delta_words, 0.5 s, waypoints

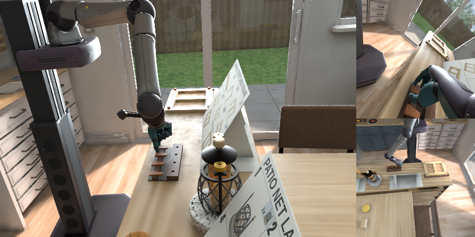R -114 528 910, 0 100 -1, 9 1 100, 13, tips 15 27 124, 15 67 125, 6 43 75, -10 40 66, -21 39 59. Base. Camera 552, -3 42 91, 100 7 0

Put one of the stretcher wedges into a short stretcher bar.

R right 0 close 10t500508500i500493500m500500500r500499500l500499500 B500500500
